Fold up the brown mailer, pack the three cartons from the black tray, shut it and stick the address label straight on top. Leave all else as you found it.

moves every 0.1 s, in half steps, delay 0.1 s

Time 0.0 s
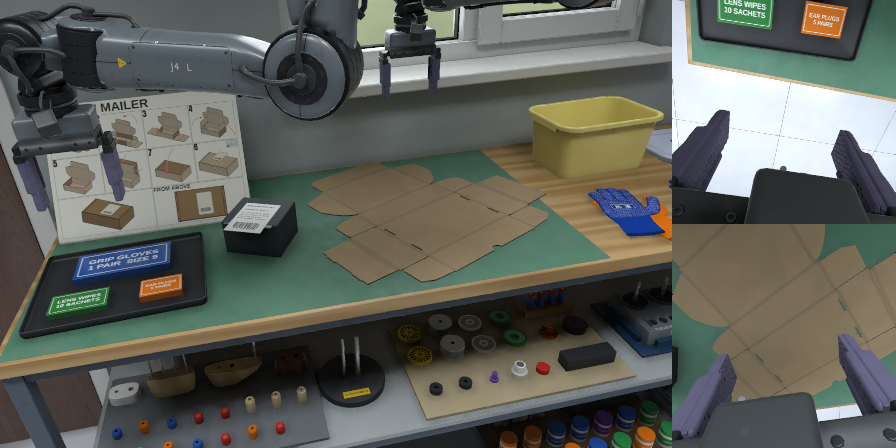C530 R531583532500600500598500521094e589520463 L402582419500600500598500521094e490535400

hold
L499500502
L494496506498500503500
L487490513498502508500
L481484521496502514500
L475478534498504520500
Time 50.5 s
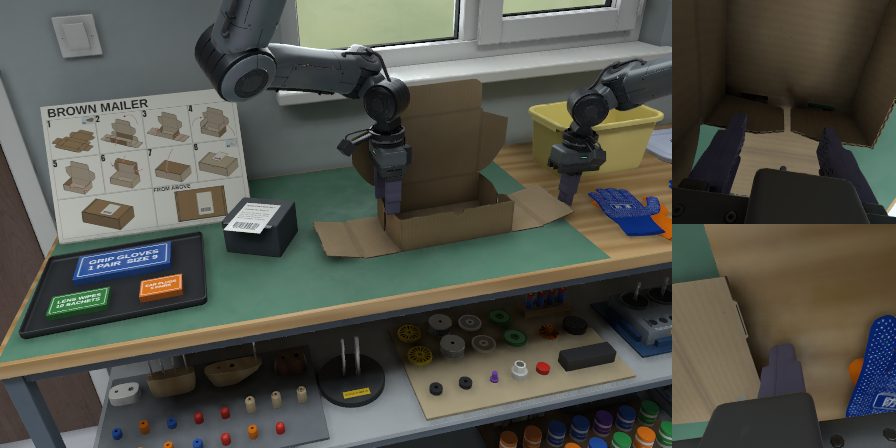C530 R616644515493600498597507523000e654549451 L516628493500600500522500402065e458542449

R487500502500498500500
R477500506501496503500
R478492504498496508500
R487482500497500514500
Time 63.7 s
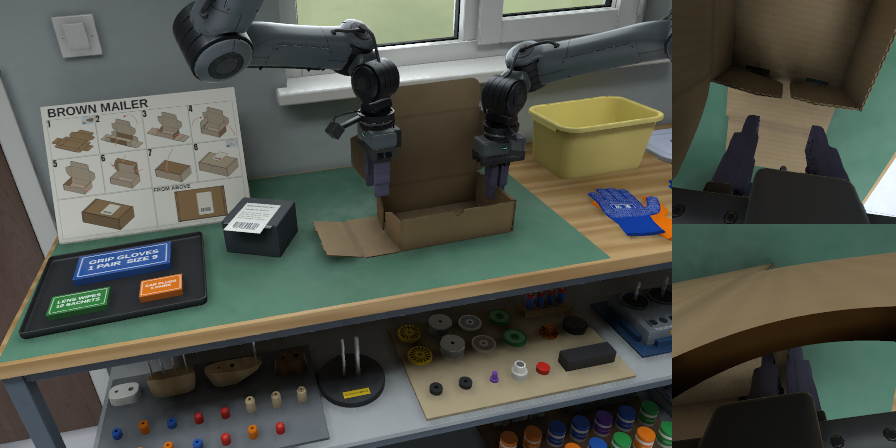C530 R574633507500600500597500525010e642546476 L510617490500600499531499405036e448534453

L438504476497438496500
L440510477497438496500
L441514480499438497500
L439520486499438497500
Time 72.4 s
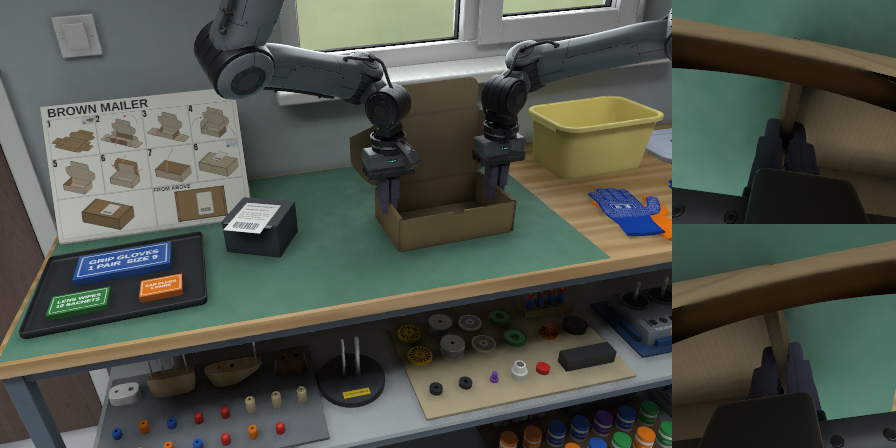C530 R574633507500600500597500525010e642546476 L517630492499600500597500525009e457542450

L501512498
L501518498
L501522498
L501526498500500500504
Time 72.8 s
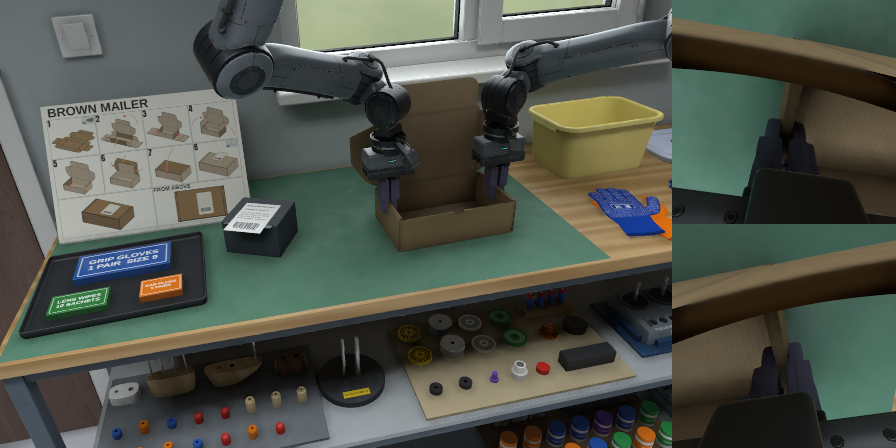C530 R574633507500600500597500525010e642546476 L517631492500600500597500524009e457541450

L501526498
L502522496
L502520496500500500508
L500518496
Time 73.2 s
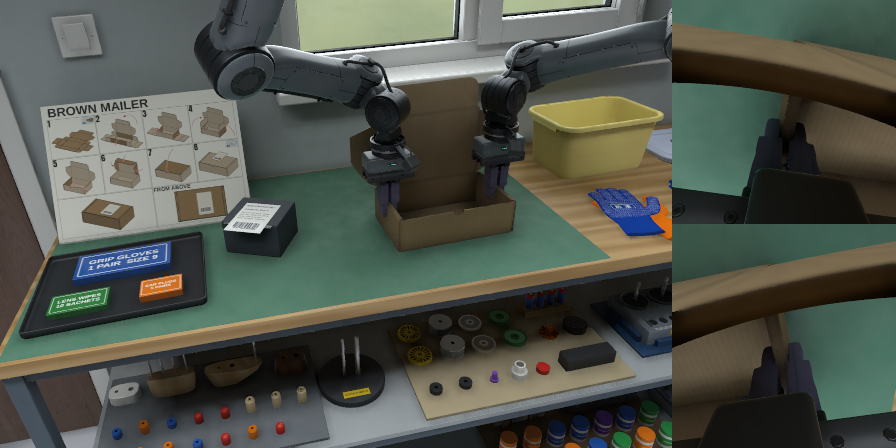C530 R574633507500600500597500525010e642546476 L517632492499600501597500524009e458542450

L500518496
L500520496
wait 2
R501502498 L500512496
R501500498500500500520 L499504497498500499520
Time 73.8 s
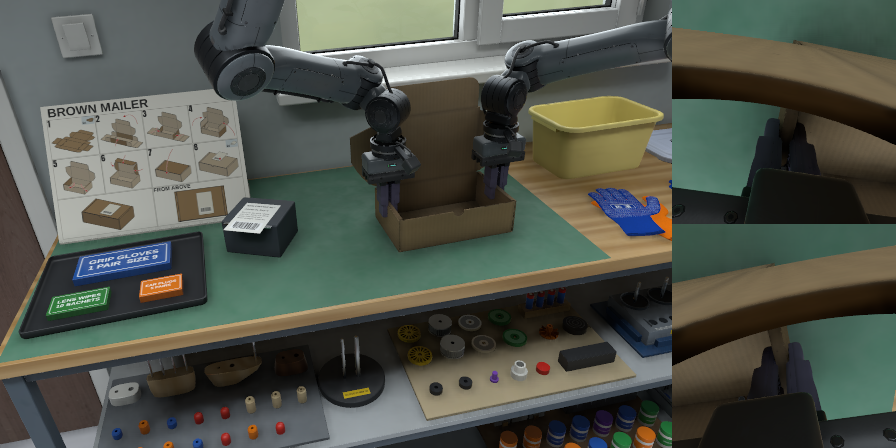C530 R574633507500600500597500525010e642546476 L517633492500600501597500524010e458542449

L499502497
hold
hold
hold
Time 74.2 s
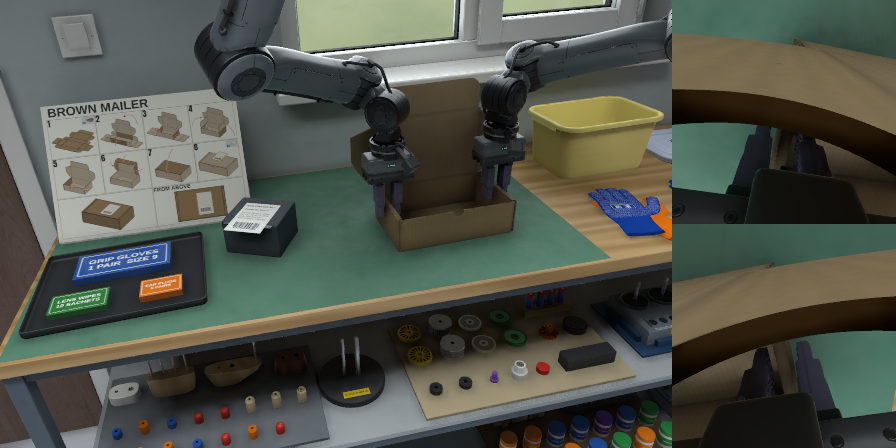C530 R574633507500600500597500525030e642546476 L517633492500600500597500524030e457542449

hold
R502494501 L500494500
R500466500 L500466500
R502442501498500499500e500492518 L498442499501500503500
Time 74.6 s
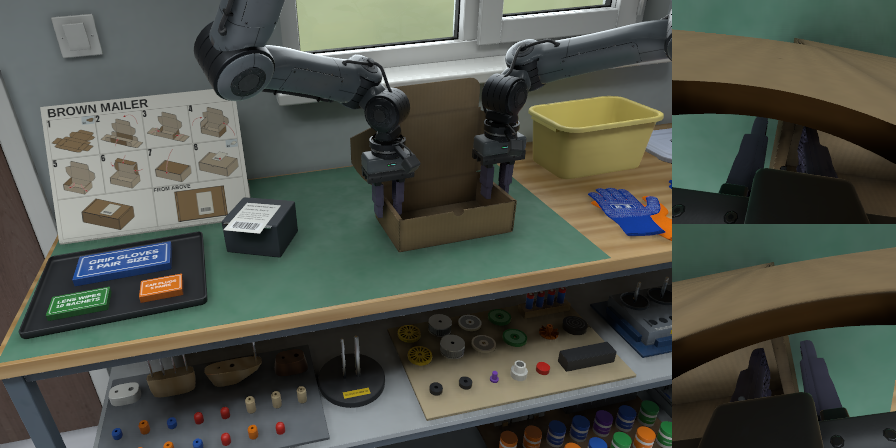C530 R575631507500600500597500525030e642546476 L517631492500600500597500524030e457542449

R505456503500500491500e488488532 L494456499499500511500e508494527
R504480505504500484500e474480550 L496482500496500516500e521486554
R504492500504498480500e471454584 L494494499494500520500e520464585
R510496503505500478500e465432606 L490496497493500521500e522444604
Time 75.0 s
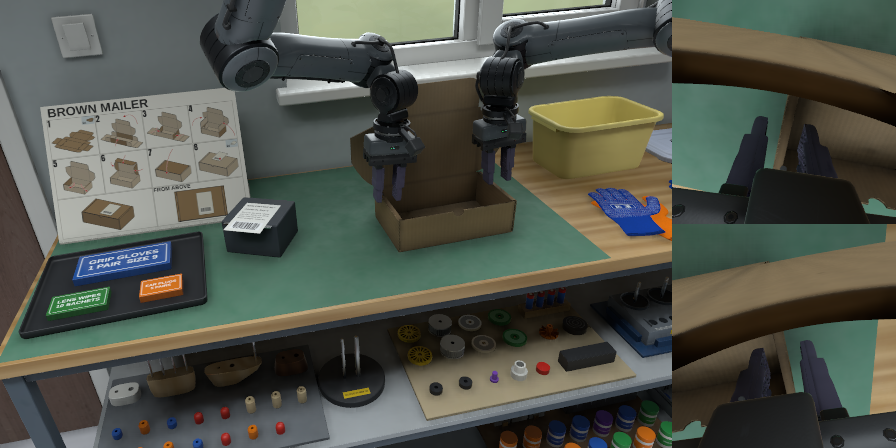C530 R575623506508600502597492525030e640543483 L516624491492600499597508524030e458540455

R519498508504502480500e459432594 L484496501493498521500e525438599
R516506504503500486500e470456557 L485506499495498513500e521458563
R509516500e484482521 L492516498e509484525
R500520496498500499500 L497520496499500502500e506498506
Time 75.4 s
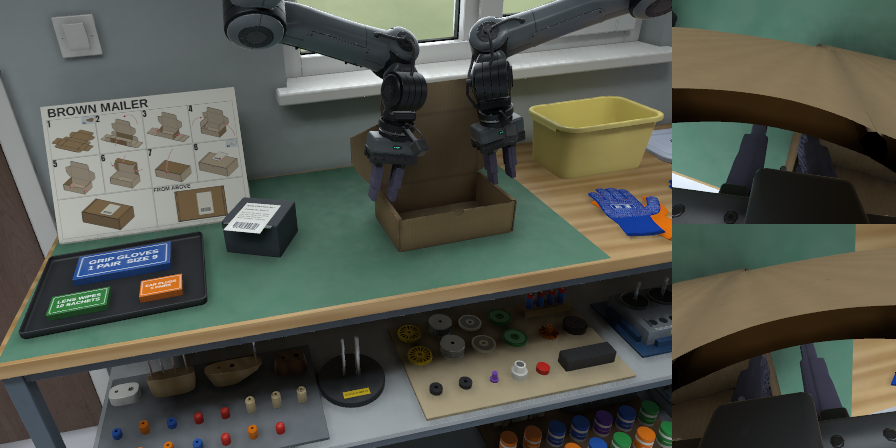C530 R578624508520598506595479524030e633530501 L513624491480598495595521524030e463529474

R498516499 L500516500
R502516501 L500518500
R502520501 L498520499
R502518501 L498520499
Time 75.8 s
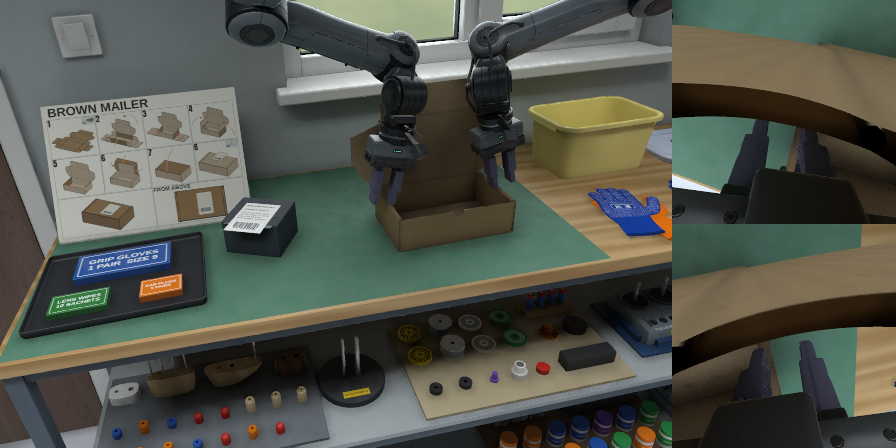C530 R578625507520598505595480525028e632530501 L513625491480598495595521524028e464528475

hold
R502518501
hold
R502516501 L495514497
R502506501 L485486494e485486508
R502494501e496490512 L468456488502502501500e466452522
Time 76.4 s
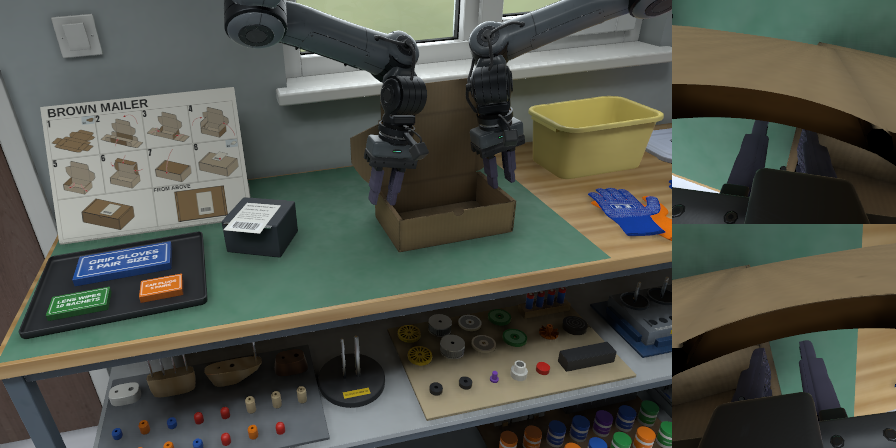C530 R578625507519598505595480525029e632530501 L513625491480598495595521524030e463528475

R499478502e495474522 L432450478500514500500e433422519
R496464503502496501540e499464527 L401466466497528496540e405422486
R496462500502474510540e521452534 L384484459496540495540e391438449
R498462499501450516540e548450525 L381496460494548494540e393446425
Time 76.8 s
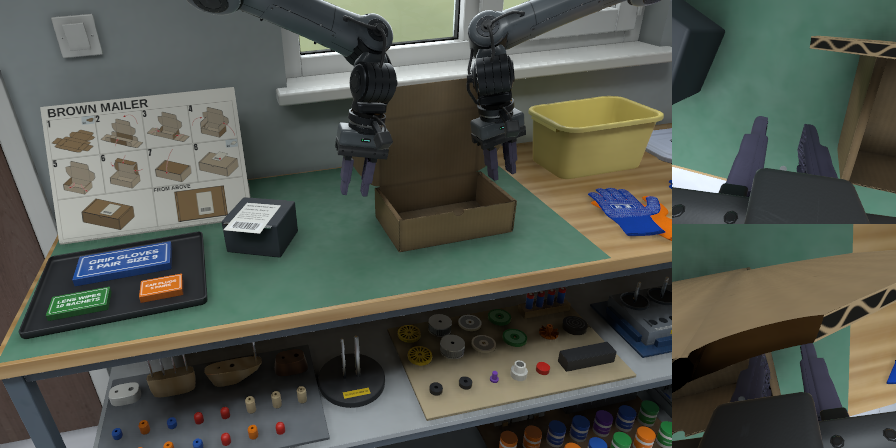C530 R578620508518598507594481528030e632526505 L496617485481598497598519509030e449515476

R504462500501440519540e567458510 L382502471495550493540e401444414
R504464500500440521540e579464496 L380502479497552494540e412438410
R510468498500440521540e589470481 L376500482497552494540e426440409
R517472498502440522533e593466474 L379500486495552493540e441442410
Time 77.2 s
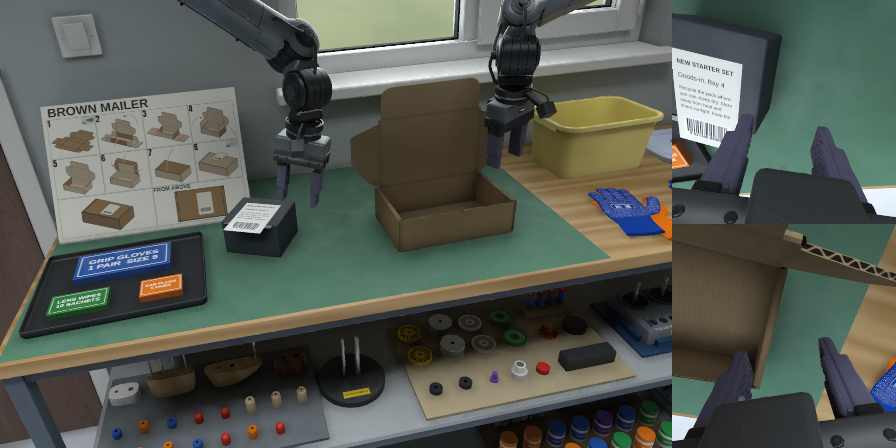C530 R578611508499599511574493567068e646516508 L469617479485599501594514471061e427502458

R522476496502438522500 L378502487495552493500e454450415
R526480493502438522500 L378502487497552494500e468458424
R529486493502440522500 L376502487497552494500e475460432
R531488492502440522500 L376502487497552494500
